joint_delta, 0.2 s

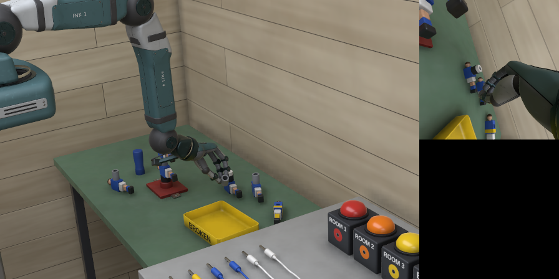R joints -7 85 94 -55 -27, 612 65 790, 39 -23 -89, 85 47 25, 8, tips 15 34 124, 21 55 124, 4 58 126. Torso joints 832. Base. Camera -279 -1469 1600, 46 81 -37, 85 -52 -8

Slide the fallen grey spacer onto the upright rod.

R476500516480346492t499504499i501500500m501497499 B500500500
